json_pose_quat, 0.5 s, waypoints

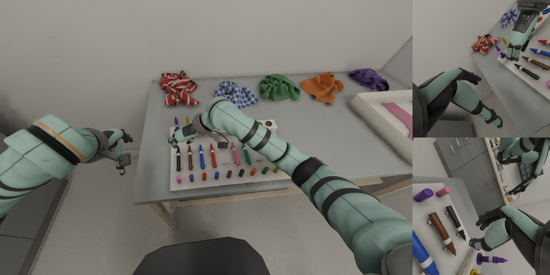R 483 24 91, 32 15 -94, -16 98 11, 30, tips 13 18 105, 20 60 105, 6 61 106. L 400 170 177, 0 0 -100, -100 0 0, 81, tips 13 10 103, 18 -89 104, 3 -90 105. Base. Camera 152 -10 540, 61 -9 -79, -13 -99 2
{"right": {"position": [0.483, 0.024, 0.091], "rotation": [0.166, -0.068, 0.981, 0.066], "gripper": 0.030, "thumb": [0.013, 0.018, 0.105], "index": [0.020, 0.060, 0.105], "middle": [0.006, 0.061, 0.106]}, "left": {"position": [0.400, 0.170, 0.177], "rotation": [0.002, 0.708, -0.706, -0.001], "gripper": 0.081, "thumb": [0.013, 0.010, 0.103], "index": [0.018, -0.089, 0.104], "middle": [0.003, -0.090, 0.105]}, "base": [0.000, 0.000, 0.000]}

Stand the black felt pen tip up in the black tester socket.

{"right": {"position": [0.471, 0.047, 0.055], "rotation": [-0.130, 0.002, 0.991, 0.001], "index": [0.020, 0.061, 0.105], "middle": [0.005, 0.060, 0.105]}}
